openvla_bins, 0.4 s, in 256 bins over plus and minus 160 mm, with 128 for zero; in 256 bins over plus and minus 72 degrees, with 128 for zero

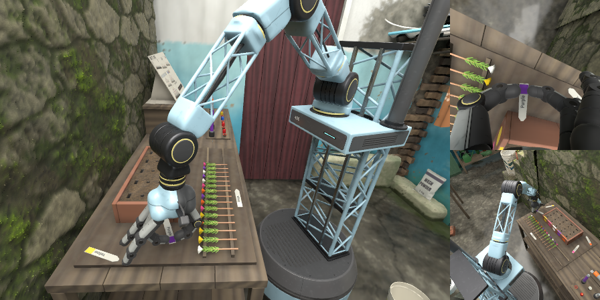R -144 240 601, -11 91 39, -90 7 -42, 11, tips 0 -20 158, 30 109 168, 0 14 160, -30 111 168. Camera 553, 4 -89 -44

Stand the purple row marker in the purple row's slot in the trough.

120 52 119 110 131 153 12 128 127 128 128 131 127 128 129 129 128 129 128
